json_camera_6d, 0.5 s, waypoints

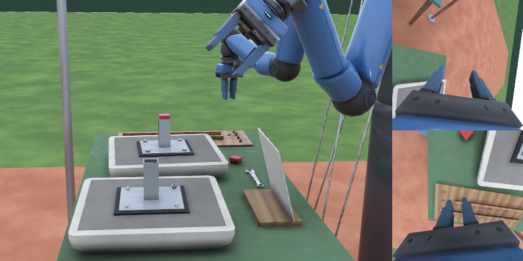R 125 -134 2058, -2 97 24, -90 9 -43, 23. L 56 -134 979, -63 72 -27, -70 -69 -20, 60. Base. Camera 587, 1 -97 -25
{"right": {"position": [0.125, -0.134, 2.058], "rotation": [0.438, 0.221, -0.871, -0.899, 0.088, -0.430], "gripper": 0.023}, "left": {"position": [0.056, -0.134, 0.979], "rotation": [0.332, -0.065, -0.941, -0.698, -0.688, -0.199], "gripper": 0.060}, "base": [0.000, 0.000, 0.000]}

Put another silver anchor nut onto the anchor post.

{"right": {"position": [0.168, -0.188, 2.204], "rotation": [0.591, 0.204, -0.781, -0.807, 0.138, -0.575], "gripper": 0.023}, "left": {"position": [0.056, -0.132, 0.980], "rotation": [0.332, -0.066, -0.941, -0.698, -0.688, -0.199], "gripper": 0.060}, "base": [0.000, 0.000, 0.000]}
